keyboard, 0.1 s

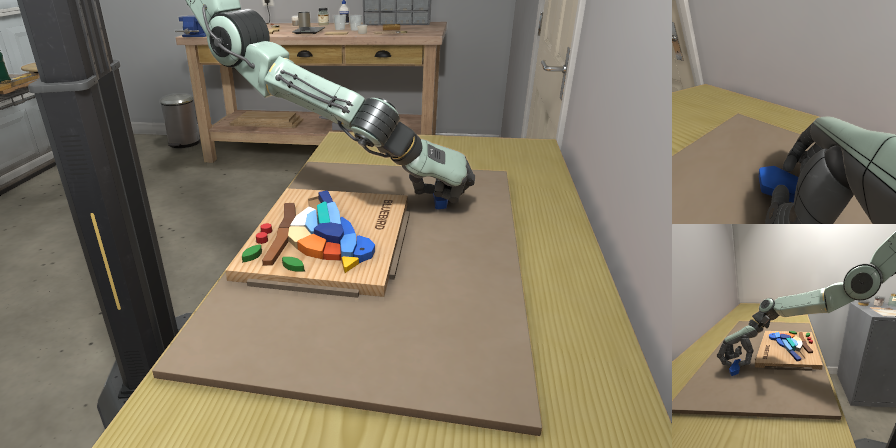R 207 475 1018, 11 89 44, 99 -4 -16, 12, tips 23 33 129, 23 76 131, 8 52 79, -13 50 71. Base. Camera 509, -2 47 88, 100 4 0

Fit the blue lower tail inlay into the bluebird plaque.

> r16 x12
